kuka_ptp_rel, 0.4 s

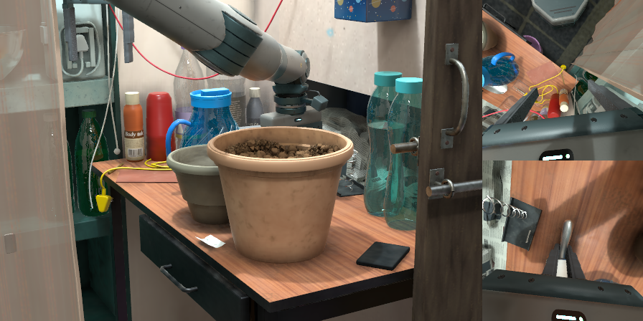R joints 44 40 -45 50 56 -76 -50, 659 -534 13, 2 -3 -100, -77 64 -3, 17. L joints 77 -1 -74 62 71 -97 60, 689 -77 277, 0 0 -100, 0 100 0, 128. Torso joints 780. Camera -933 -936 514, 92 30 -26, 31 -95 -1

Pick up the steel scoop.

R: PTP_REL {A1 -0.05, A2 0.48, A3 0.08, A4 1.28, A5 0.05, A6 -0.69, A7 0.67}
R: GRIP(0.3)
L: PTP_REL {A1 0.00, A2 -0.01, A3 0.00, A4 0.09, A5 -0.01, A6 -0.02, A7 0.06}
